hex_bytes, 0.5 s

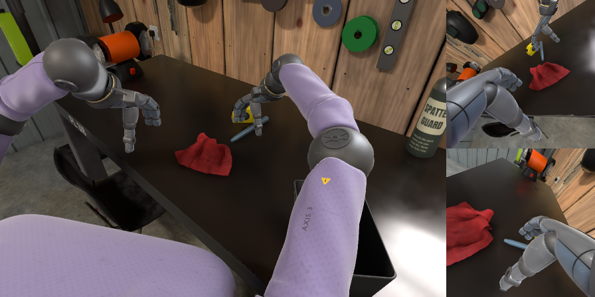R 54 407 662, -14 98 -14, -48 6 87, 83, tips 17 -11 104, 26 92 107, 7 92 107. L -184 302 476, 0 100 0, -25 0 -97, 83, tips 17 11 104, 26 -92 107, 7 -92 107. Camera 1382, -3 59 80, 100 4 0

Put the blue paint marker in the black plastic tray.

63198385C6F56097BC0008008008008008008008008008007FF7FA803800800800000800800800800800800800800800
